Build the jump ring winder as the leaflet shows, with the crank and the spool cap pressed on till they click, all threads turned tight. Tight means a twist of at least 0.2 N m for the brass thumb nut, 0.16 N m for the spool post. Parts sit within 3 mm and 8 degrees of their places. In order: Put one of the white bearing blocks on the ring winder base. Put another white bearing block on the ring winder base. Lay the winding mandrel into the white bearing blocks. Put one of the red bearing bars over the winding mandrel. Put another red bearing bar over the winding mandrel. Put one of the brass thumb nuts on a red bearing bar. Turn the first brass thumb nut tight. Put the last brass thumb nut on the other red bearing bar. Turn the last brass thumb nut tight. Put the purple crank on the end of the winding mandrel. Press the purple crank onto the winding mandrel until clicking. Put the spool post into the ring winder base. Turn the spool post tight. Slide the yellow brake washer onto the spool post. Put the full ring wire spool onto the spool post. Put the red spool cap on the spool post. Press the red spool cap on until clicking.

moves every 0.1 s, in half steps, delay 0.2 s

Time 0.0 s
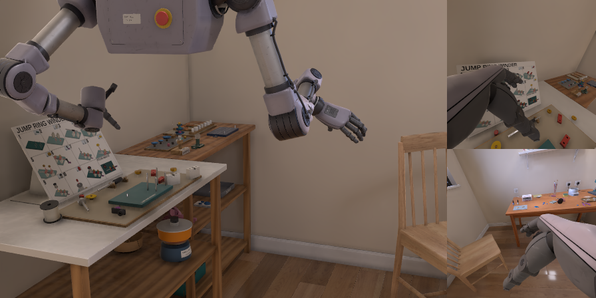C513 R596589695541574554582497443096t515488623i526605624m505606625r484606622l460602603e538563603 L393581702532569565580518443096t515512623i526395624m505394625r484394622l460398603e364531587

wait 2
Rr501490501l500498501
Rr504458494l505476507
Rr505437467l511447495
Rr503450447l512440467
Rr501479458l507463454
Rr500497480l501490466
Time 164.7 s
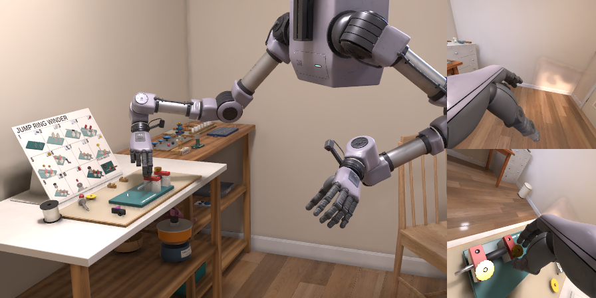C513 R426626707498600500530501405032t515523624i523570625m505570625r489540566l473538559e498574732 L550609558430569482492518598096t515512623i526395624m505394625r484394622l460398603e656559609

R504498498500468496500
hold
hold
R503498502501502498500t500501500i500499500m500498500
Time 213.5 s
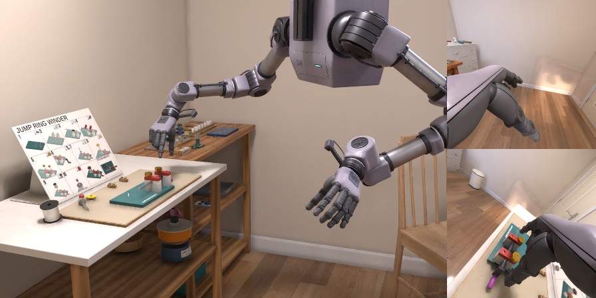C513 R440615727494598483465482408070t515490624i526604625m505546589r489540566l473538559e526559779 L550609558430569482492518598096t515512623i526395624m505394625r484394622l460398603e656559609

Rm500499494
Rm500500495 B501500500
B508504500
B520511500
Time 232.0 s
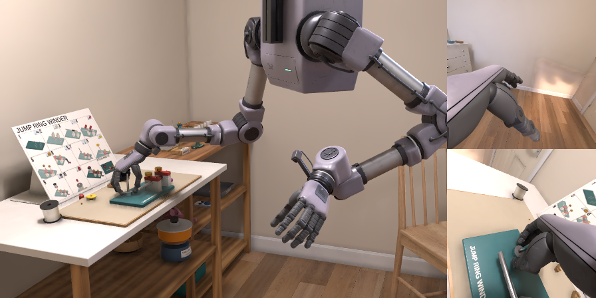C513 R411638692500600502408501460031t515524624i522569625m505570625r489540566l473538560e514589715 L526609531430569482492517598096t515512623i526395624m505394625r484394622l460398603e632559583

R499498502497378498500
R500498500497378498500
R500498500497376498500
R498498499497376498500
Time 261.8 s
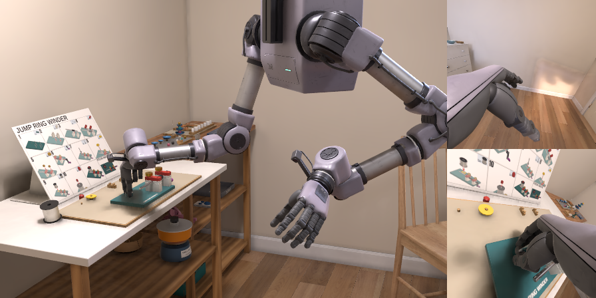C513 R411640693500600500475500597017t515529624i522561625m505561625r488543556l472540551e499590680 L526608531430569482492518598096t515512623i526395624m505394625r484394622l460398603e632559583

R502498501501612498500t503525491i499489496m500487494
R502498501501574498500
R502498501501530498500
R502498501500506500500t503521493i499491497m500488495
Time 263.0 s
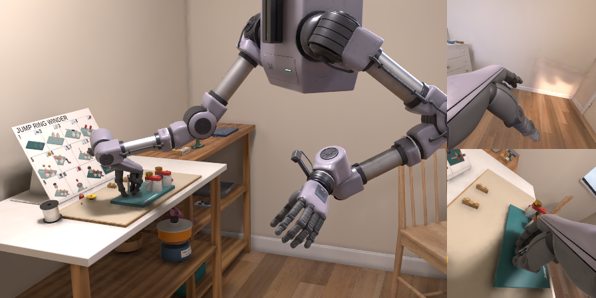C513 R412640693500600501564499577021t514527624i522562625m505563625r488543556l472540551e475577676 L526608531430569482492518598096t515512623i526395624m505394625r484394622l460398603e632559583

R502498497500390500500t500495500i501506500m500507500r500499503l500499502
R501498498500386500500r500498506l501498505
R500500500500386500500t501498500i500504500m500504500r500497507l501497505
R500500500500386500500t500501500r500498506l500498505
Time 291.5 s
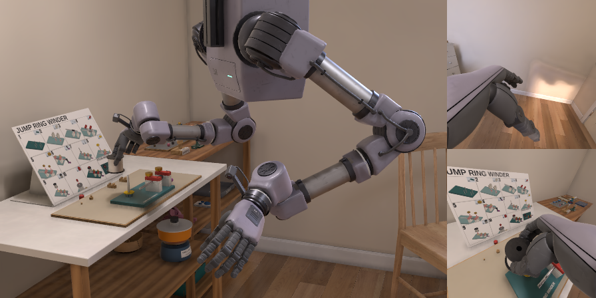C513 R406609688454589494482497598041t514516624i523573625m505571625r488542556l472540551e508581696 L487609498430569482492517598096t515512623i526395624m505394625r484394622l460398603e594559550

hold
R500500500
hold
hold
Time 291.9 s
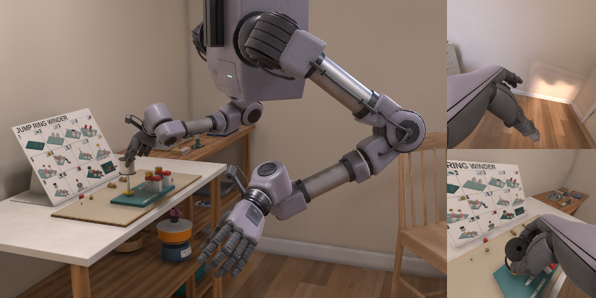C513 R413613693454588493485500599041t514516624i523573625m505571625r488542556l472540551e513572706 L487609498430569482492517598096t515512623i526395624m505394625r484394622l460398603e593559550

R499500502504500498500
R498502503506500494500
R499506502
R499510502
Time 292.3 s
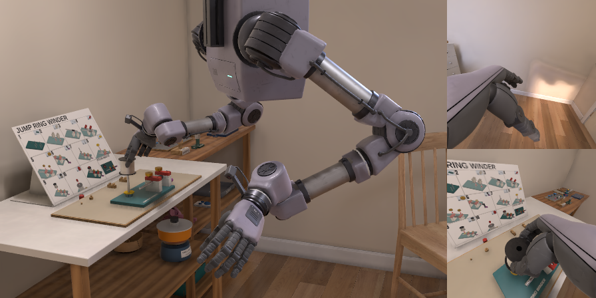C513 R413613693454589494485499599041t514516624i523573625m505571625r488542556l472540551e513573706 L487609499430569482492517598096t515512623i526395624m505394625r484394622l460398603e593559550

R500512500t503518497r500501500l500501499
R500512500
R500510500
R500510500
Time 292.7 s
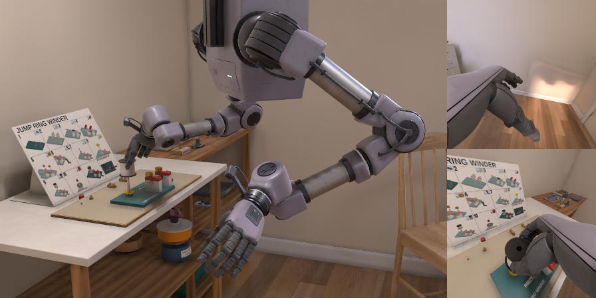C513 R413615694456590495485498599041t514516624i523573625m505571625r488542556l472540551e512574704 L487609498430569482492517598096t515512623i526395624m505394625r484394622l460398603e593559550

R500510500
R500510500
R500508500
hold
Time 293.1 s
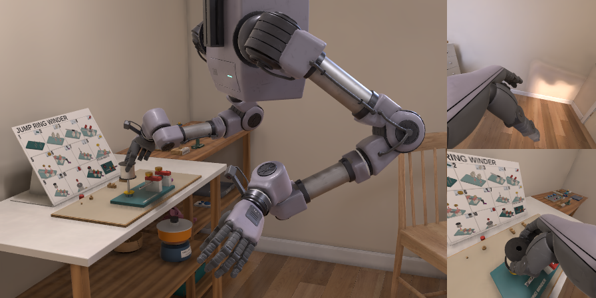C513 R413617693456590495485498599041t515516624i523573625m505571625r488543556l472541550e513575702 L487609498430569482492518598096t515512623i526395624m505394625r484394622l460398603e593559550

R500500500
hold
R500502500
R500516500
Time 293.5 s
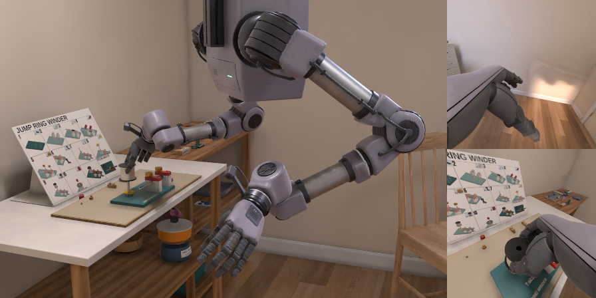C513 R413618693456590495485498599041t515516624i523573625m505571625r488543556l472541550e513576701 L487608498430569482492518598096t515512623i526395624m505394625r484394622l460398603e593559550

R500532500
R500542500
R500542500
R500534500
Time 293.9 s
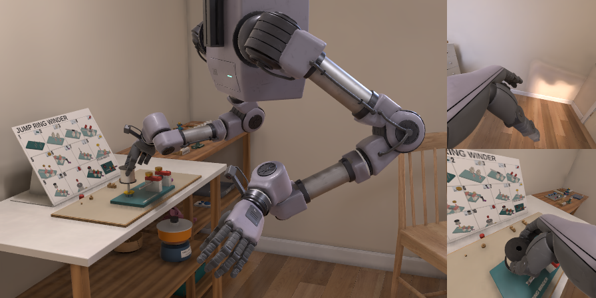C513 R413621693456590495485498599041t515516624i523573625m505571625r488543556l472541550e514577699 L487609498430569482492518598096t515512623i526395624m505394625r484394622l460398603e593559550

R500524500
R500514500
hold
hold
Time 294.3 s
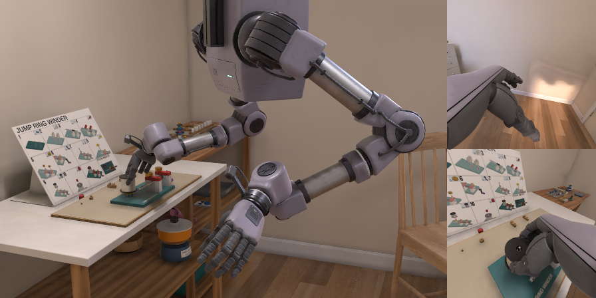C513 R413629693456590495485498599041t515516624i523573625m505571625r488543556l472541550e515579695 L487609498430569482492518598096t515512623i526395624m505394625r484394622l460398603e593559550

hold
R500500500t501509499i500495499m500496499
Rt500499500i500499500m500499500
Ri500501500m500501500
R500498500
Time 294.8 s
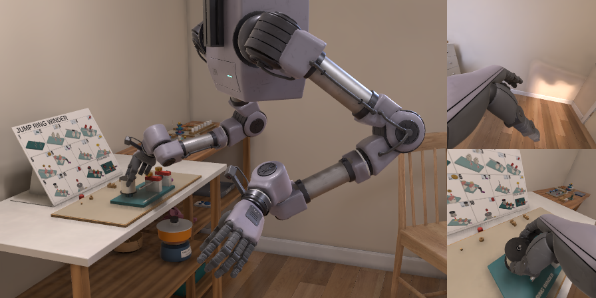C513 R413630693456590495485498599042t515515624i523573625m505571625r488543556l472541550e515579695 L487609498430569482492518598096t515512623i526395624m505394625r484394622l460398603e593559550

R500496500t500501500i500501500m500501500
R502490501t500499500i500501500m500501500
R506468502t500496500i500505500m500505500
R506446502501502498500t500492500i501511500m500511500r500498505l500499504
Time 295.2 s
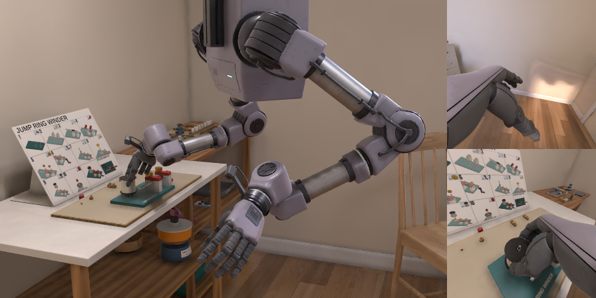C513 R413629693456590495485498599046t515513624i523575625m505572625r488543556l472541550e515579695 L487609498430569482492518598096t515512623i526395624m505394625r484394622l460398603e593559550

R471452508507510493500t501489500i501515499m500513500r500499505l501497505
R429472515512516489500i501510500r500499505l501498506
R392500517516520486500t500498500i500503500m500505500r500499505l500499505
R380522521514522481500t500503500i500498500r500499505l500500504
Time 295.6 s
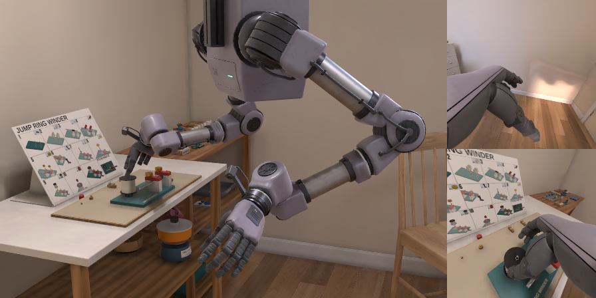C513 R410621695458591500489495599068t515504624i524588625m505584625r488541560l473538555e512578698 L487609499430569482492517598096t515512623i526395624m505394625r484394622l460398603e593559550

R379540523502520471500t500504500
R380550526488520462500t500503500
R390552528483518459500
R402554524483516459500
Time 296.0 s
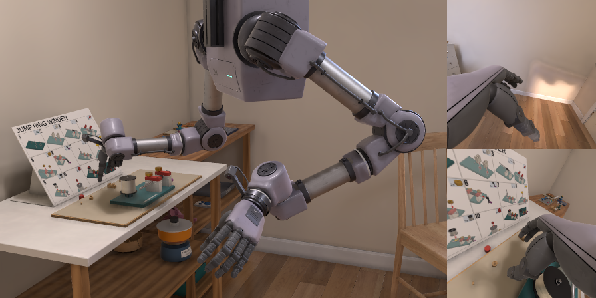C513 R387626699475596509501491600068t515505624i524588625m505587625r489540565l473538559e483588686 L487608498430569482492518598096t515512623i526395624m505394625r484394622l460398603e593559550

R429552515488510471500
R451550510494506487500
R476536504
R492516502
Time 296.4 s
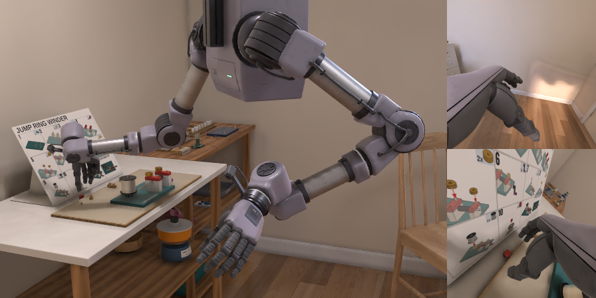C513 R369637703500600500510500599067t515506624i524588625m505587625r489540566l473538559e451584676 L486608498430569482492518598096t515512623i526395624m505394625r484394622l460398603e593559550

R500506500
hold
R500502500500500500500
R500500500
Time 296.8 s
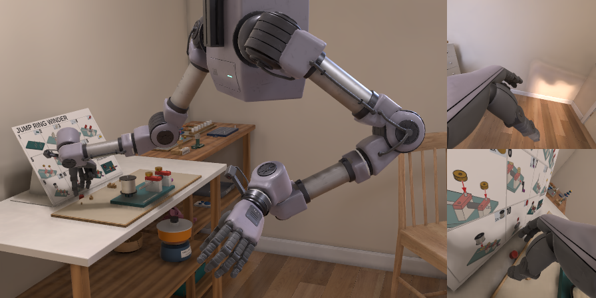C513 R368640704500600500511500599067t515506624i524588625m505587625r489540566l473538559e447582673 L487609498430569482492517598096t515512623i526395624m505394625r484394622l460398603e593559550

Rt500503500i500497500m500498500
Rt500506500i499493500m500494500
R500502500t500509500i499490500m500491500
Rt500511500i499489500m500489500
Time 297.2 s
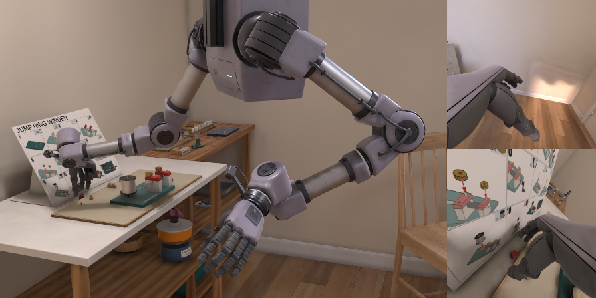C513 R368640704500600500511500599064t515507624i524586625m505586625r489540566l473538559e447582673 L487609498430569482492518598096t515512623i526395624m505394625r484394622l460398603e593559550

Rt500511500i499489500m500489500
Rt500510500i499489500m500489500
Rt500509500i500496500m500495500
Rt500503500i500496500m500495500
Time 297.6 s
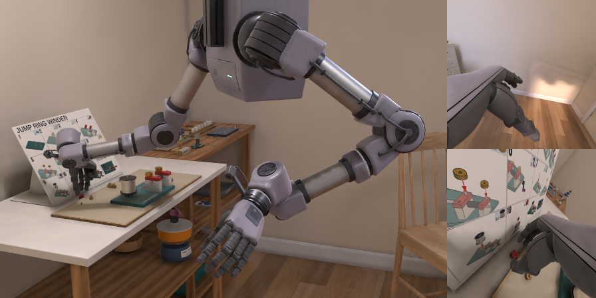C513 R367640704500600500511500599038t515520624i523572625m505573625r489540566l473538559e446582673 L487609498430569482492518598096t515512623i526395624m505394625r484394622l460398603e593559550

Rt500503500m500498500
Rt500502499m500497499
Rt499500500i500500501m500499500
Rt500501500i500499500m500499500
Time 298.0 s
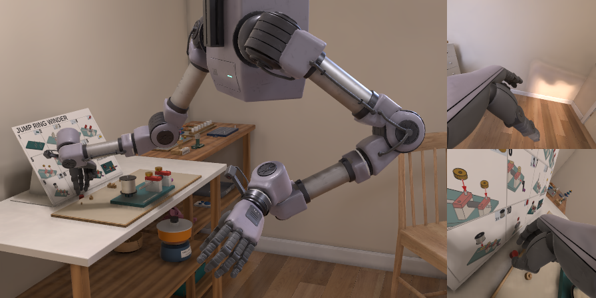C513 R368640704500600500511500599026t515526624i522567625m505567625r489540566l473538559e446582673 L487609498430569482492518598096t515512623i526395624m505394625r484394622l460398603e593559550

Rt500500501i500501500m500501501
Rt500501500i500500499
R500502500
hold
R500502500m500500499
hold
R500502500
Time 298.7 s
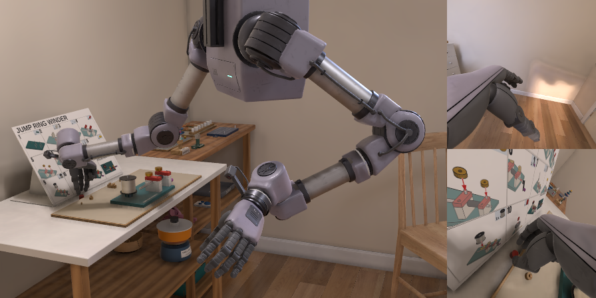C513 R367641704500600500511500599025t515527624i522567625m505567625r489540566l473538559e446582673 L487609498430569482492518598096t515512623i526395624m505394625r484394622l460398603e593559550

hold
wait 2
R500506500
R501522498
R501532498
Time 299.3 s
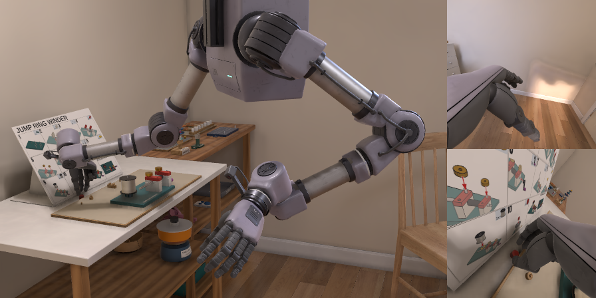C513 R367641704500600500511500599025t515527624i522567625m505567625r489540566l473538559e446582673 L487609498430569482492518598096t515512623i526395624m505394625r484394622l460398603e593559550

R501522498
hold
hold
hold
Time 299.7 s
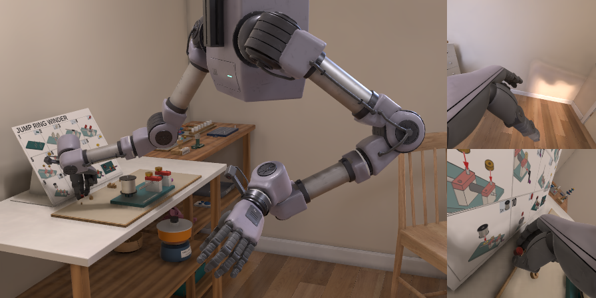C513 R368646703500600500511500599024t515527624i522567625m505567625r489540566l473538559e446582671 L487608498430569482492518598096t515512623i526395624m505394625r484394622l460398603e593559550

Rt499501500i500499500m500498500
Rt499504500i500497500m500496500
hold
Rt500504500i500497500m500496500
Rt500504500i500497500m500496500
Rt500504500i500497500m500496500
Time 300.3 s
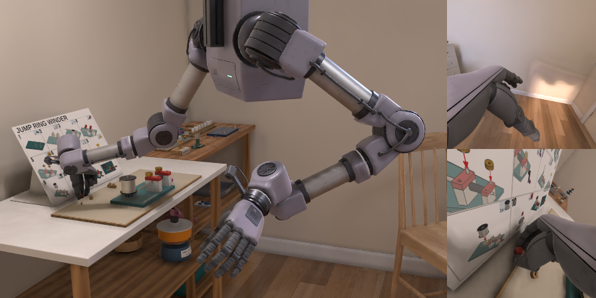C513 R368646703500600500511500599019t515530624i522564625m505564625r489540566l473538559e446582671 L487609498430569482492518598096t515512623i526395624m505394625r484394622l460398603e593559550

R500500500t500504500i500497500m500495500
Rt500499500i500501500m500495500
Rt500502499i500499500m500499499
Rt501510497i500497499m500497498r500500499l500500499
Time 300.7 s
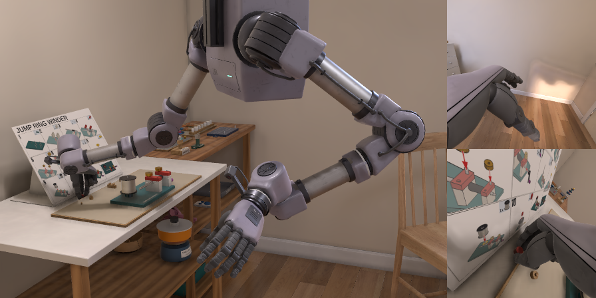C513 R368646704500600500511500599013t515533625i522562625m505561626r489540566l473538559e446582672 L487609498430569482492517598096t515512623i526395624m505394625r484394622l460398603e593559550

Rt501517495i499493498m500494497r500500497l500500497
Rt502517494i499492497m500492496
R500492500t501512496i499493498m500493497r500500497l500500498
R503470499501496503500t501509497i500494498r500500497l500500498
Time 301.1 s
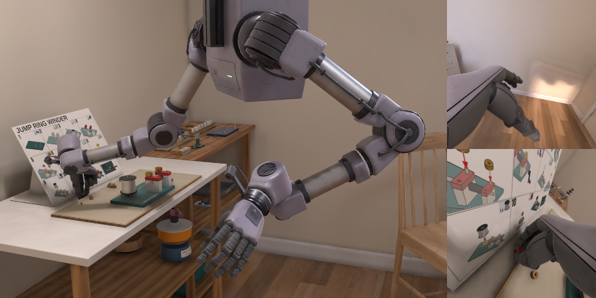C513 R368646704500600500511500599011t515535624i522562625m505560625r489540564l473538558e446582672 L487609498430569482492518598096t515512623i526395624m505394625r484394622l460398603e593559550

R511448497505492508500l500500498
R541436491511484516500t501510497r500500497l500500498
R571436481515478526500t501513496i499494498m500493497l500501498
R595440477518474528500t502515495i499493498r500501497l500501498
